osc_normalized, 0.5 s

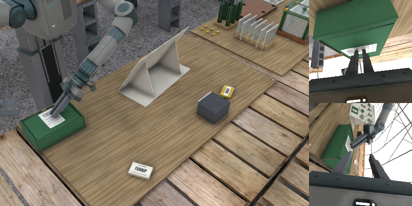R 303 -510 150, 76 64 -11, 20 -7 98, 60. L 418 -408 91, -26 -72 -64, 93 -37 3, 13. Base. Camera 1313 -1022 1083, -38 63 -68, 85 53 2

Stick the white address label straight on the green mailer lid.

[-0.020, -0.049, 0.039, 0.000, 0.000, 0.000, 0.06, -0.136, 0.052, 0.069, 0.000, 0.000, 0.000, 0.80, 0.000, 0.000, 0.000]
